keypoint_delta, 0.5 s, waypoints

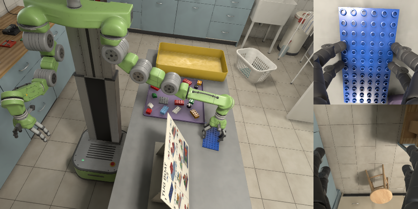R -559 937 649, 0 100 0, 99 0 -10, 126, tips 18 -74 147, 18 74 147, -18 74 147, -18 -74 147. L 419 1022 758, -5 98 -18, -97 0 23, 71, tips 18 48 147, 18 -39 146, -18 -45 146, -18 48 146. Base. Camera 1044, 6 71 70, 100 -8 0

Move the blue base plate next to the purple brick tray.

R500500500500500500500500500 L499500498511499496488500501t500495500i500508499m500512500r500486500 B500500500
